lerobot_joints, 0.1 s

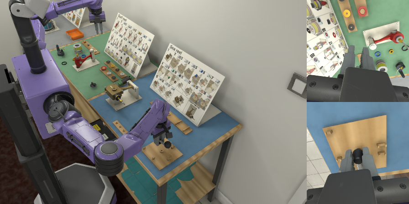R joints 118 82 55 117 -61 -97 -34, 428 -371 68, 1 1 -100, 99 11 1, 21. L joints 140 69 52 90 -30 -125 -50, 486 440 258, 0 0 -100, -94 34 0, 15. Torso joints 715. Base. Camera -10 -1050 1043, 38 64 -67, 86 -51 0
{"right_j1.pos": 117.7, "right_j2.pos": 82.1, "right_j3.pos": 54.7, "right_j4.pos": 116.8, "right_j5.pos": -60.9, "right_j6.pos": -96.8, "right_j7.pos": -33.5, "right_grip.pos": 22, "left_j1.pos": 140.5, "left_j2.pos": 69.1, "left_j3.pos": 52.2, "left_j4.pos": 90.1, "left_j5.pos": -30.0, "left_j6.pos": -124.5, "left_j7.pos": -49.5, "left_grip.pos": 16, "t1.pos": 715.2, "forward.pos": 0.0, "left.pos": 0.0, "turn_left.pos": 0.0}

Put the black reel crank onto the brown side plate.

{"right_j1.pos": 117.2, "right_j2.pos": 75.5, "right_j3.pos": 59.0, "right_j4.pos": 121.4, "right_j5.pos": -56.3, "right_j6.pos": -98.9, "right_j7.pos": -22.4, "right_grip.pos": 0, "left_j1.pos": 140.5, "left_j2.pos": 69.1, "left_j3.pos": 52.2, "left_j4.pos": 90.0, "left_j5.pos": -30.0, "left_j6.pos": -124.5, "left_j7.pos": -49.6, "left_grip.pos": 16, "t1.pos": 715.2, "forward.pos": 0.0, "left.pos": 0.0, "turn_left.pos": 0.0}
